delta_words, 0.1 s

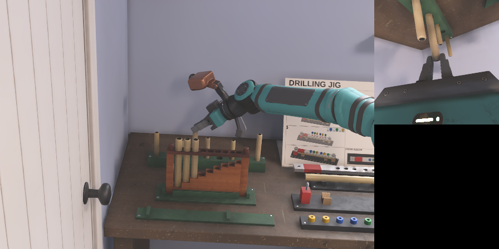R 62 863 1754, -72 63 29, -38 0 -92, 17. Camera 1008, 2 44 90, 100 -3 0

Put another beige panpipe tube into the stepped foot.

R left 1 up 9 tipaway 0 close 16
